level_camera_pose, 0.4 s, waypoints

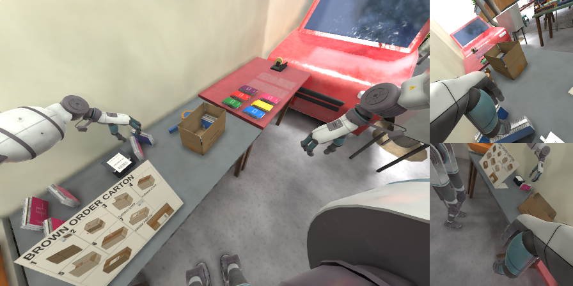R 437 499 350, 25 97 -1, -96 25 12, 37, tips 21 29 153, 29 86 154, 6 86 154. L -454 589 516, 3 100 -1, -83 2 -56, 50, tips 21 -23 153, 30 -93 155, 6 -93 154. Base. Head -14 52. Camera 771, 0 78 62, 100 0 0
R609625337525597499404525512037t500500500i500500500m500500500 L386647379503600499417502444050t500500500i500500500m500500500 B500500500 E500500

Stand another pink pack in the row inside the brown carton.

L379649381500600500415500448050 E499500
